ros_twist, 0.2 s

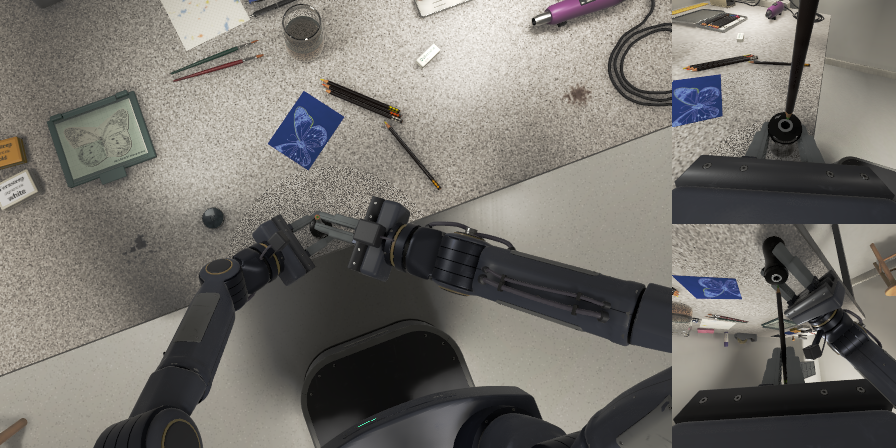R 529 6 190, 56 67 -50, -76 65 1, 7. L 538 12 34, 20 -81 -56, -97 -24 0, 37. Camera 453 21 1003, 8 -4 -100, -35 -94 0

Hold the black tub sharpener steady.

right_twist: {linear: {x: 0.000, y: 0.000, z: 0.000}, angular: {x: 0.00, y: 0.00, z: 0.00}}
right_gripper: {position: 0.000}
left_twist: {linear: {x: 0.000, y: 0.000, z: 0.000}, angular: {x: 0.00, y: 0.00, z: 0.00}}
left_gripper: {position: 0.000}
